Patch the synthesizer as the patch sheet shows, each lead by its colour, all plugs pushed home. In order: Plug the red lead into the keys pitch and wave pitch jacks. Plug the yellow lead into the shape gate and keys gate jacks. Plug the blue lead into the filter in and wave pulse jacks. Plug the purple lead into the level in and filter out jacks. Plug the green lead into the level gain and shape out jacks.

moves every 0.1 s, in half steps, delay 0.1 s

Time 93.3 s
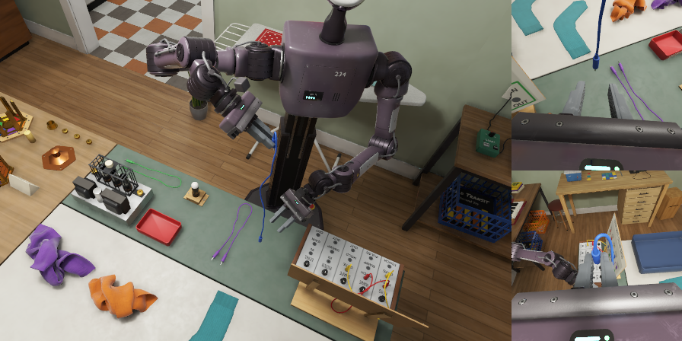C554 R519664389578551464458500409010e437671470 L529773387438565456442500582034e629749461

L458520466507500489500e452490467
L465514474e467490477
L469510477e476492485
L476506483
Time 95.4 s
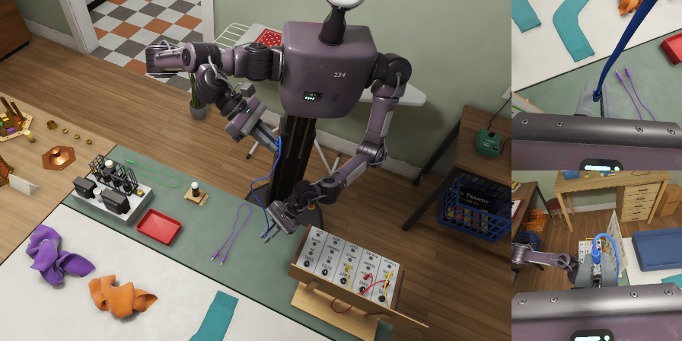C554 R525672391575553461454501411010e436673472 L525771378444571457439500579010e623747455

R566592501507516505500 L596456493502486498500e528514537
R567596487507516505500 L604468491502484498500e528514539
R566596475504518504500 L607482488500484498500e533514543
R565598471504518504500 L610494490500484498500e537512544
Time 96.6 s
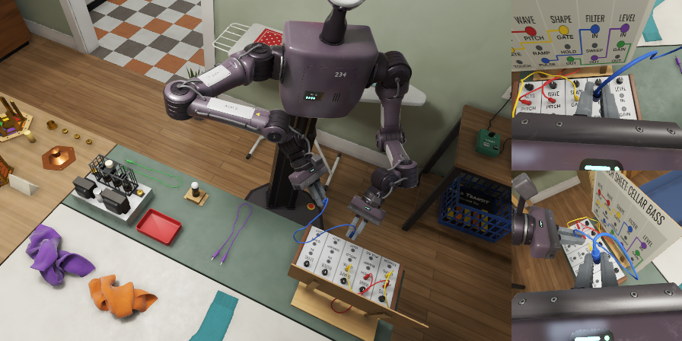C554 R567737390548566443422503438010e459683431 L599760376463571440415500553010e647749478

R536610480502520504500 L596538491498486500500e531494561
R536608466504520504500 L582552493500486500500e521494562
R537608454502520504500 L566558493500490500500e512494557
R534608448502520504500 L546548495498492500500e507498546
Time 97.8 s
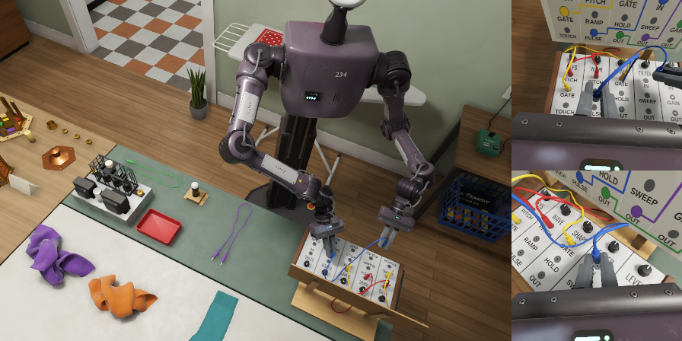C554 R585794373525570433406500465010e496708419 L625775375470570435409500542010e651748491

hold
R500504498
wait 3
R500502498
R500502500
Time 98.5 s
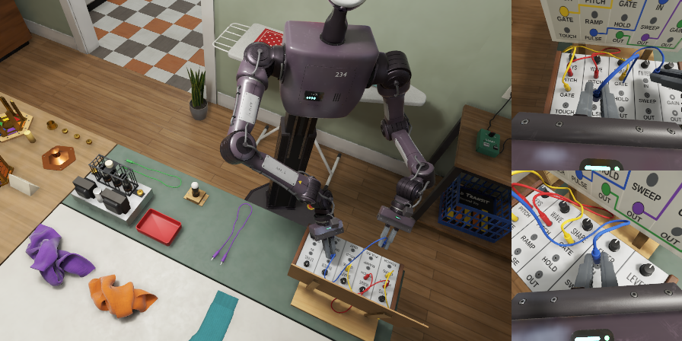C554 R585795373525570433406500465010e496709419 L625774375470570435409500542010e651748491

hold
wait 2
R498506496
R498510496496502498500
R498512498494500497500
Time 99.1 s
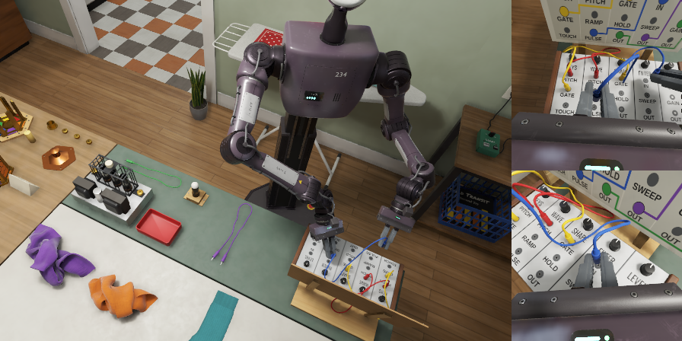C554 R585795373525570433406500465010e497709419 L625774375470570435409500542010e651748491

R498512498
R500512496
R498516498
R498514498
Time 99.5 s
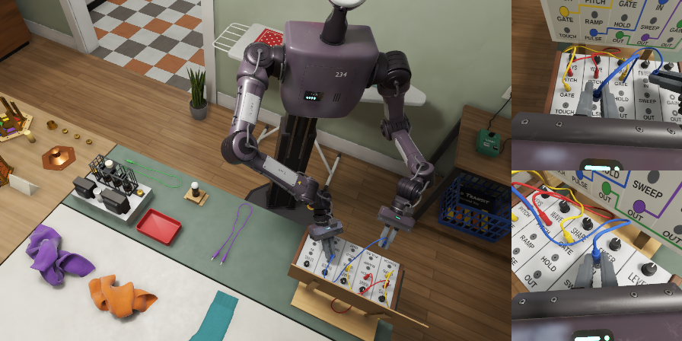C554 R585797373526568431406500465010e497709419 L625774375470570435409500542010e651748491

R500512498
R500514498
R498514498
R498514496
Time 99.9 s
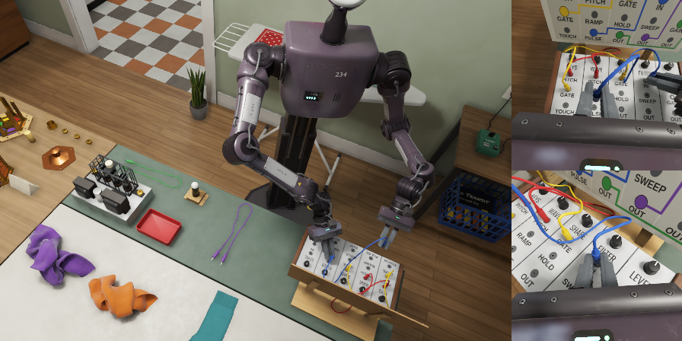C554 R585800373526567431406500465010e498710419 L625774375470570435409500542010e651748491

R498518498
R496520500
R496518500
R496522500
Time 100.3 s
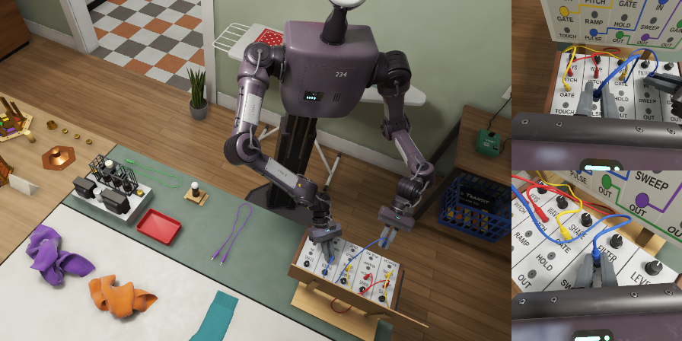C554 R585801373526567430406500465010e499710419 L625774375470570435409500542010e651748491

R496524500
R496528500504500502500
R496532500
R496532500
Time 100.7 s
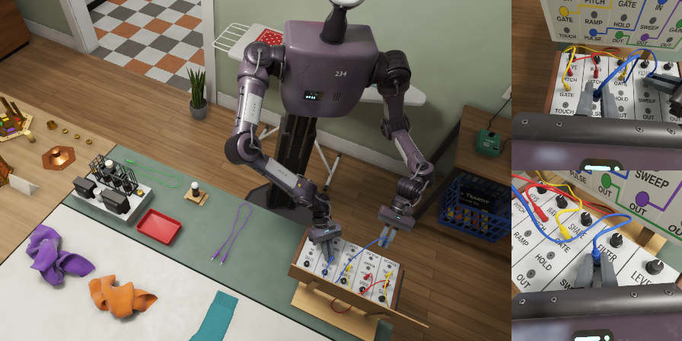C554 R585801373526566429406500466010e500711420 L624774376470569435409500542010e651748491

R496532500
hold
hold
R496534500
R494536503
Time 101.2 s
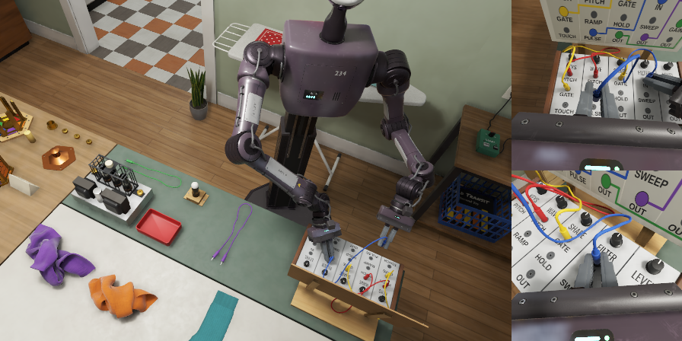C554 R585801373526565429406500466010e500711420 L624774376470570435409500542010e651748491

R494538503
hold
R496534500
hold
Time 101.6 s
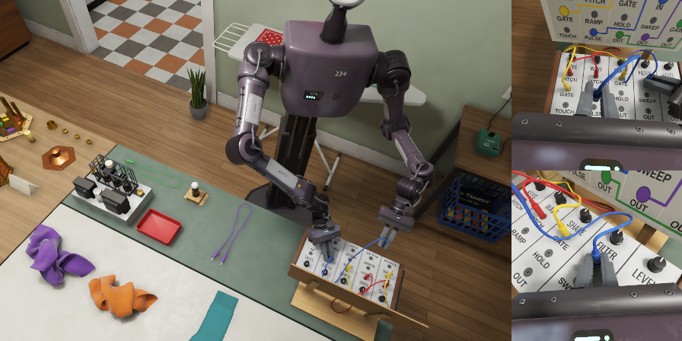C554 R585803373526566429406500466010e501712420 L624774375470570435409500542010e651748490

hold
hold
R496516500
R496506500506498503516
R496504500
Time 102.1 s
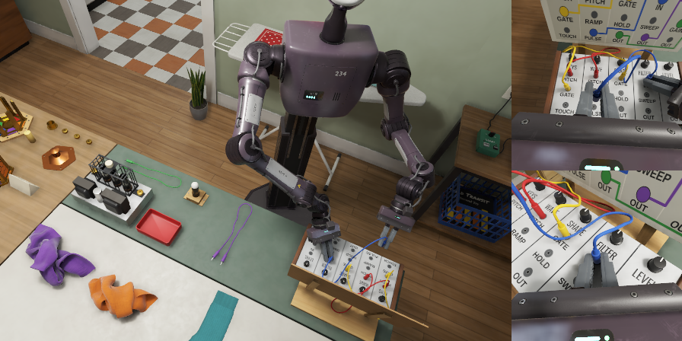C554 R585803373526566430406500465010e500711420 L625775375470570435409500542010e651748491

hold
hold
hold
hold
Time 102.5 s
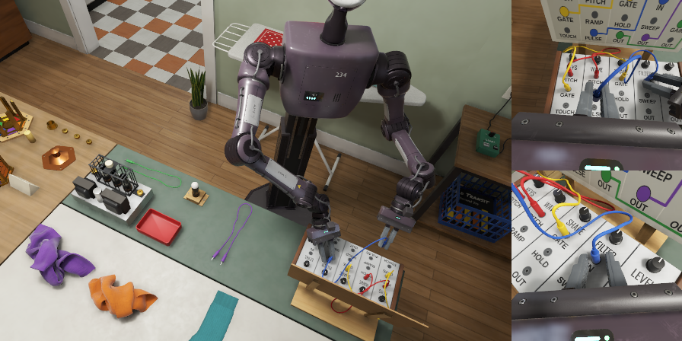C554 R585803374526568431406500465026e500711420 L625774375470570435409500542010e651748491

R500502498 L498506496
R496496502 L498518496
R493486511 L498532496
R488470521 L498552498
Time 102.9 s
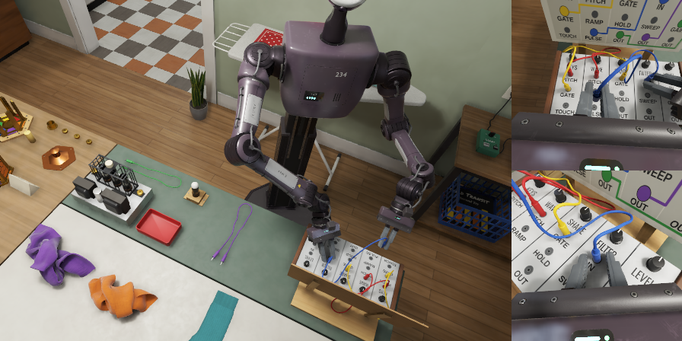C554 R584802375526568431406500465026e498710420 L625777375470570435409500542010e651748492

R485456532 L498566498
R482446536 L498568498e489502527
R474442537 L498562498
R457440529 L498544496
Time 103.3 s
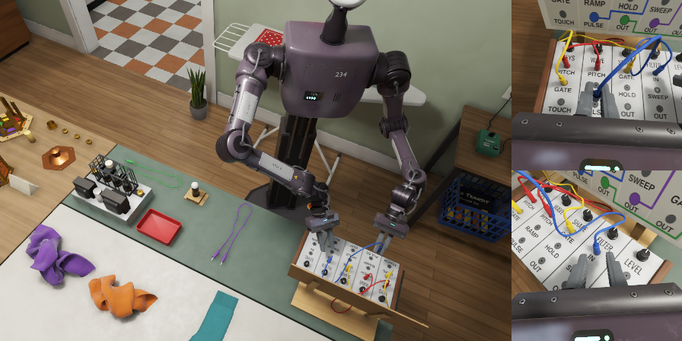C554 R581791382526568431406500465026e489705420 L625790375470570435409500542010e649749494

R438444521 L500528496e512494515
R427452510 L498514498e514494515
R424464502 L498506498
R439478499
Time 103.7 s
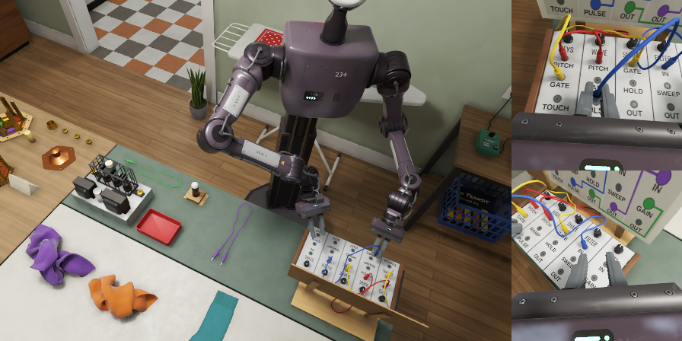C554 R567778387526568431406500465026e472696424 L624794375470570435409500542010e650748495

R459490496
R479498496
hold
hold
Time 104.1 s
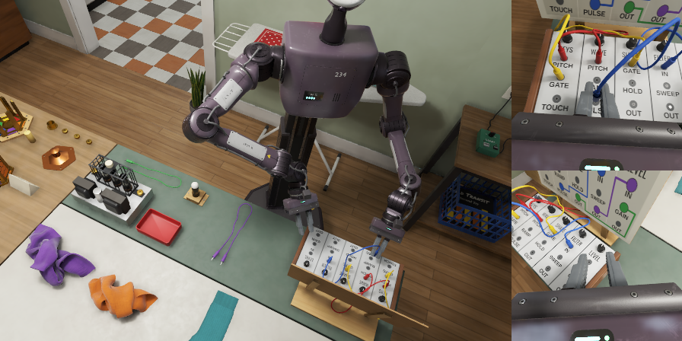C554 R560775386526568431406500465026e468693426 L625794375470570435409500542010e650748494

hold
L498504498
L496508498e509494513
L494512499500500498500e515492512
L496512496e519490512
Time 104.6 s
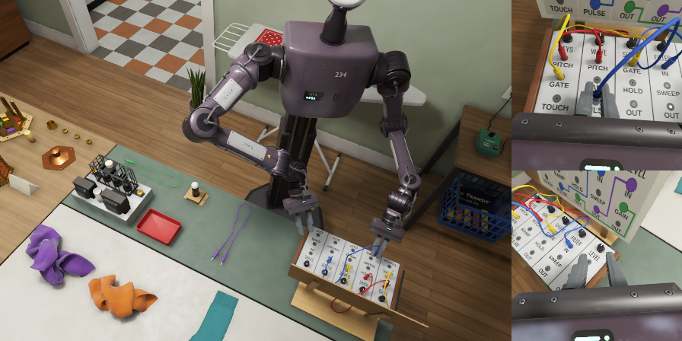C554 R560775386526568431406500465026e468693426 L624795375470570435409500542010e652748494

L498514498e517490510
L500514498e511494511
L498516498
L498514496
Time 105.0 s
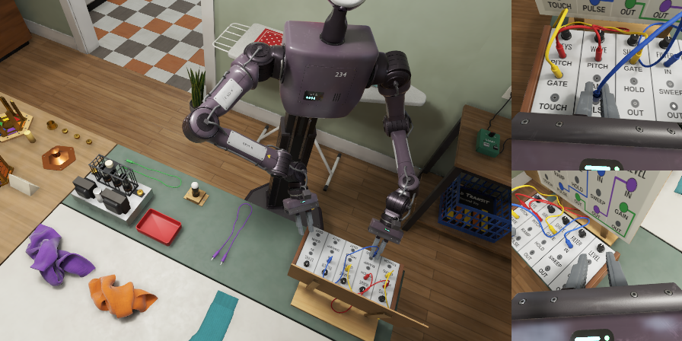C554 R560775386526568431406500465026e468693426 L624797375470570435409501542010e653747494

L498512496
L498514498
L498514498e515492510
L498516498e521488508
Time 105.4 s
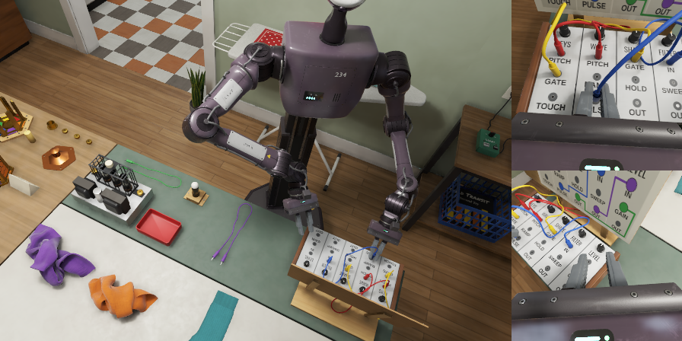C554 R560775386526568431406500465026e468693426 L624799375470569434409501542010e654747494

L498520498e519490508
L498524498
L498522498
L498526498
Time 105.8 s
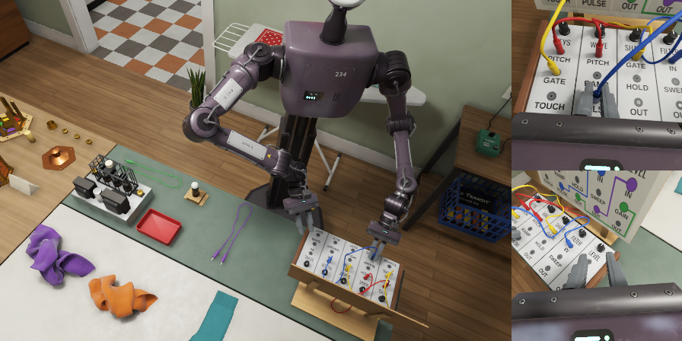C554 R560775387526568431406500465026e468693426 L624801375470569434409501542010e656746493

L498530498
L498534498504500500500
L498536498e511494509
L498532498e513492509
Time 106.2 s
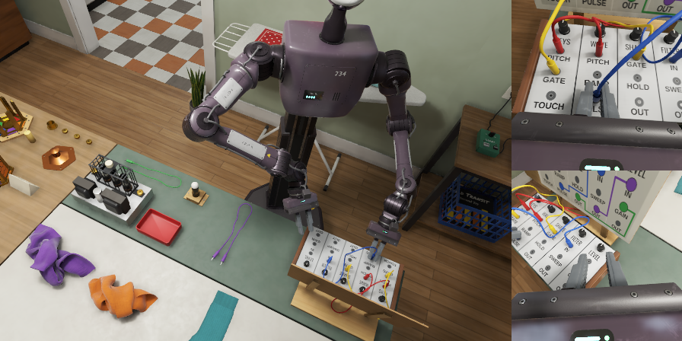C554 R560775387526568431406500465026e468693426 L624802375470569434409500542010e657746493

hold
hold
L498516498
L498506498504500498516
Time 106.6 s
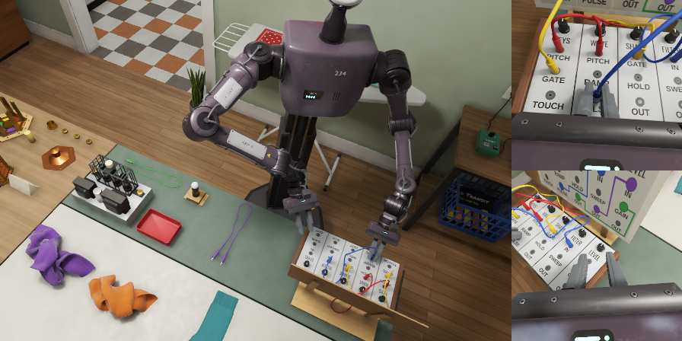C554 R560775387526568431406500465026e468693426 L624802375470569434409500542010e658745492

L498504498
hold
L498502498
R498504500502502498500 L498500500
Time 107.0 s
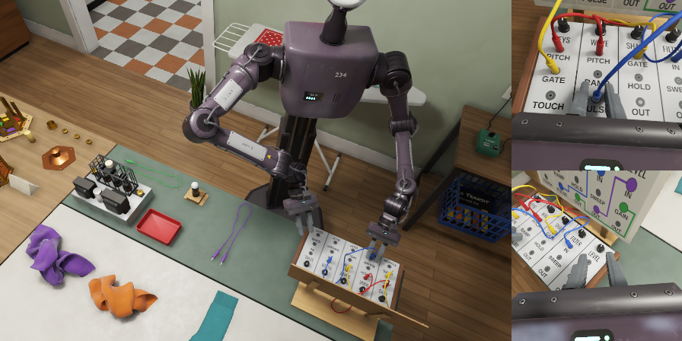C554 R560775386526568431406500465026e468693426 L624802375470570435409501542026e658745492

R492506499503508494500 L501494506
R486508498505514489500 L505486511
R475510497508526481500 L510470519
R465514496513538472500 L513454529e523478546
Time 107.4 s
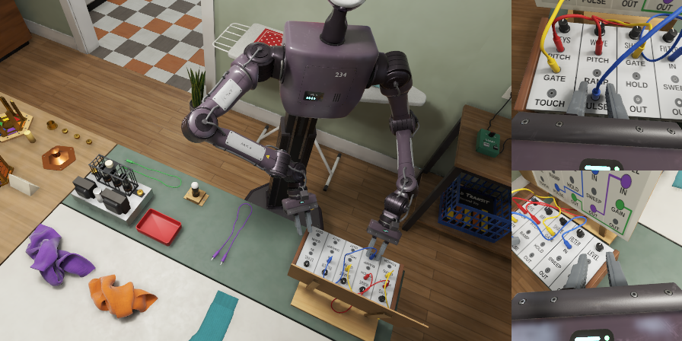C554 R558776386524568431404507473026e465696428 L625799377471570435409501542026e660743496

R455518495516546466500 L518444538e526474553
R451520495516552464500 L526438539e534466555
R451520495514554464500 L540438536498504502500e538458554
R453518493514554464500 L556438534494506505500
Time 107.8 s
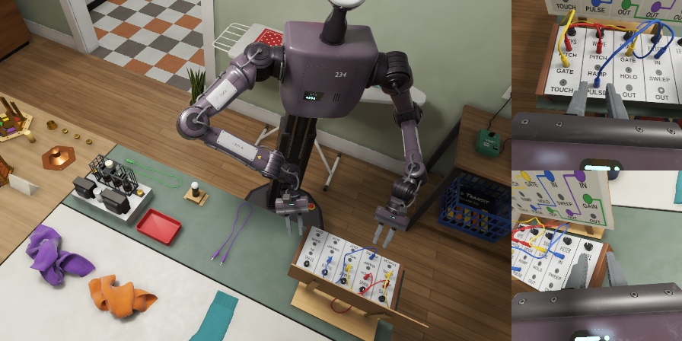C554 R548779386517572432406532511026e459703437 L630785386470570435409501542026e667737505

R453518493512554462500 L572438530492506505500
R451520495512554462500 L581440527492508505500
R451520495510556465500 L579444525492508505500e517460548
R451520495508556465500e483514532 L571450522494506503500
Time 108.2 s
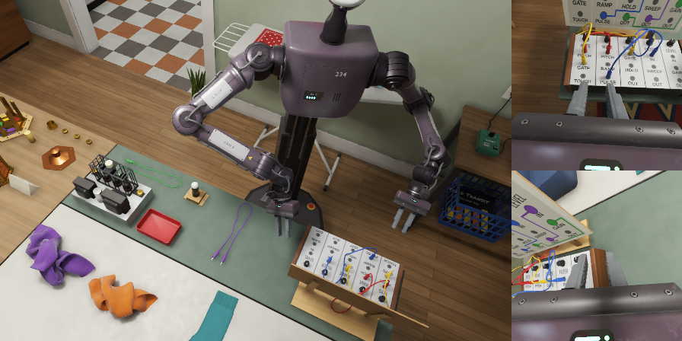C554 R538783385509575434432553550026e454708445 L647771394464565433412500547026e674727514

R451518495508556465500e483510532 L550466515496504502500
R451518493506556465500 L531480507496502502500
R451520493504558465500 L514492498
R453518495504558465500 L502500496
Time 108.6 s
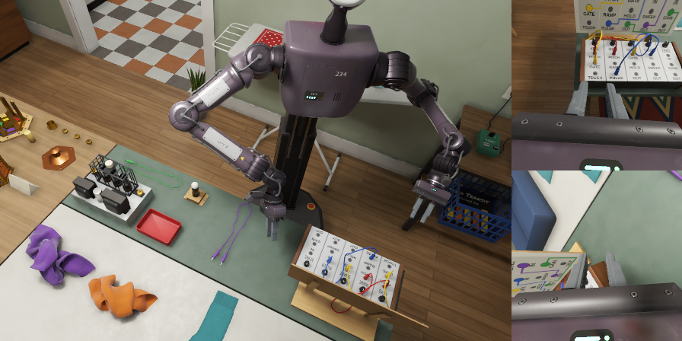C554 R528786384501577436475562574026e451711452 L657764398461562431413500549026e675724516

R451518495502558466500
R451518495500558468500
R451518497500558468500
R451518495498558468500
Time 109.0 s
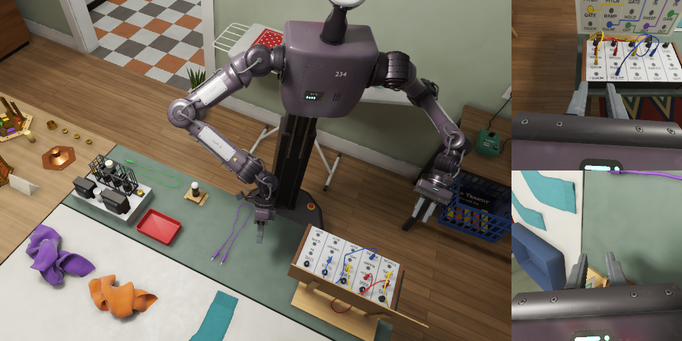C554 R517789384493579439526561575026e449714459 L657764398461562431413500549026e675724516

R451518495496558468500e493504525
R453518495496558468500e492504523
R451518495495560470500e495506525
R451520495493560471500
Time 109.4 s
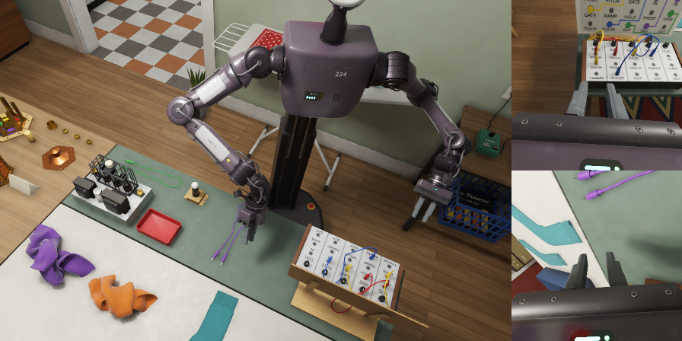C554 R507793383485580442569550552026e449717463 L657764398461562431413500549026e675724516

R453518495493558471500
R453516495491558471500
R453516495489560471500
R451518495489560473500
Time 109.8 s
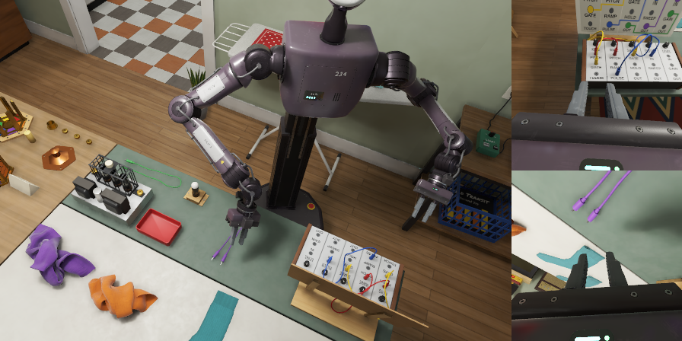C554 R497796383478581445594533511026e449720469 L657764398461562431413500549026e675724516

R451516495487560473500
R451518495485560473500e497506525
R455524497485556475500e498506520
R459530496488548479500
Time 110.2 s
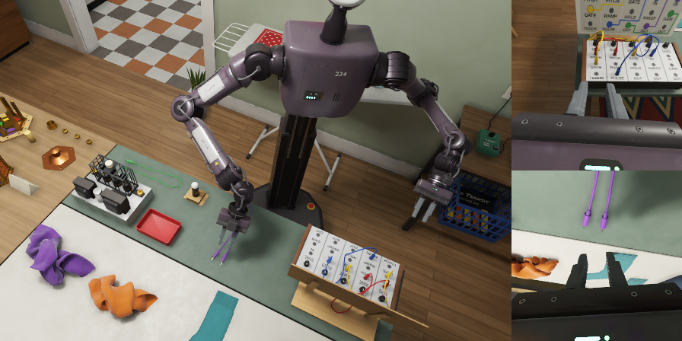C554 R486799382470581449593512465026e450724473 L657764398461562431413500549026e675724516

R470536497490536485500
R481540496493524491500
R490536497498512496500
R496526496
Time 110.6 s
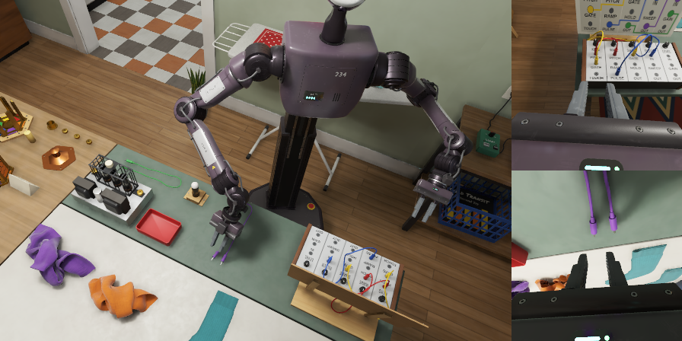C554 R481806382466581452582500443026e453727474 L657764398461562431413500549026e675724516

hold
R498506498
hold
hold
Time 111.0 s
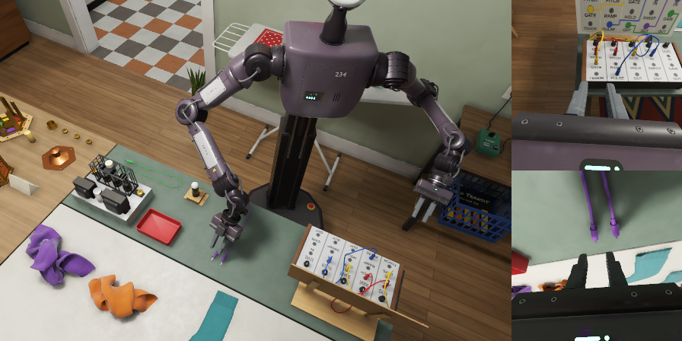C554 R481808382466581452582500442026e453727474 L657764398461562431413500549026e675724516

R498516496498500500500
R496528496496500502500
R496540496494500505500
R496546496494500505500
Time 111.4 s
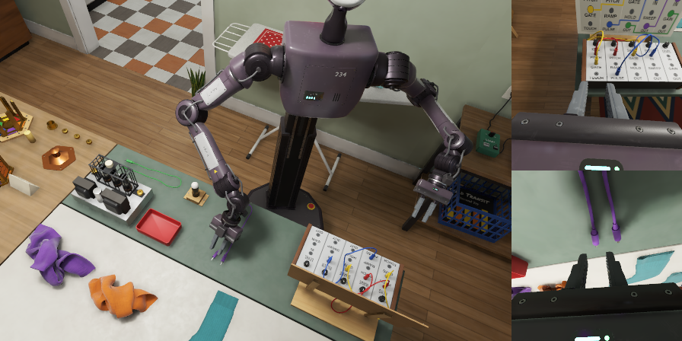C554 R480813382465579450582500442026e454728472 L657764398461562431413500549026e675724516

R496540496496500502500
R498530496
R498522498
R498516498
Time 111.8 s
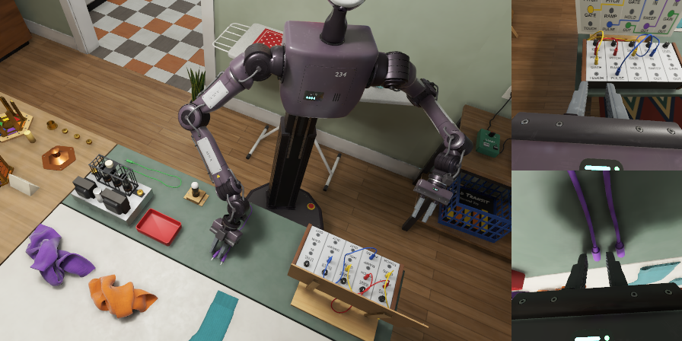C554 R480820382464578449582500442026e456730470 L657764398461562431413500549026e675724516

R500510496
hold
R500506496500500500500
R500506496500500500473
hold
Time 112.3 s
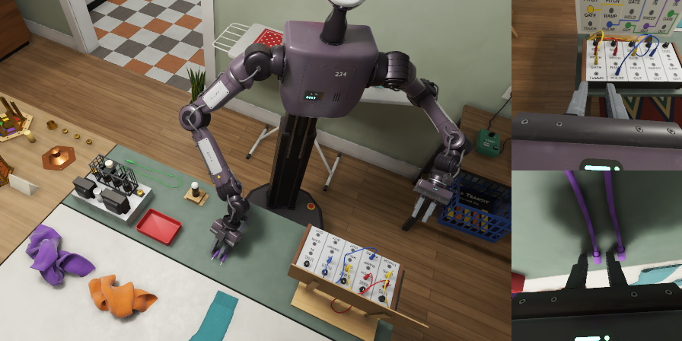C554 R480820382463577448581500442026e456730470 L657764398461562431413500549026e675724516

hold
hold
hold
hold
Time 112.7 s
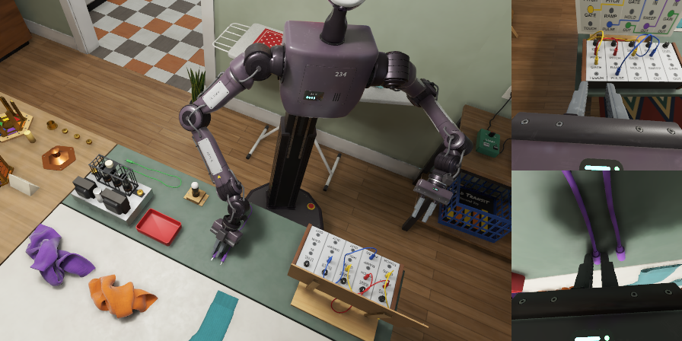C554 R480820382463577448581500442010e456730470 L657764398461562431413500549026e675724516

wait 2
R498498496 L483506496500502500503
R498488496 L471510495500504500500
R498472496e477476509 L475508497
R498458498500498500500 L486506498500502500505
